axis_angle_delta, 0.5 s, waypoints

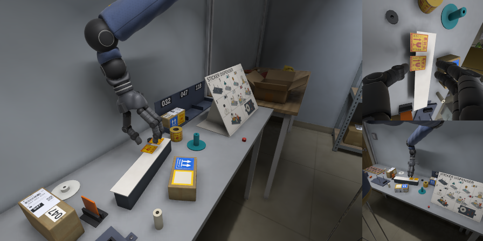R 782 -171 109, -35 2 -94, -94 3 35, 62, tips 0 -43 177, 15 41 178, -15 41 178. Base. Camera 487 318 458, 28 -85 -45, -95 -30 -3

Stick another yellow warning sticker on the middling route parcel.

position: -0.5 0.0 -3.7; rotation: -0.87 -0.45 0.21 0.1; gripper: 6.2; thumb: 0.0 0.0 0.0; index: 0.0 0.1 0.0; middle: 0.0 0.0 0.0
base: 0.0 0.0 0.0
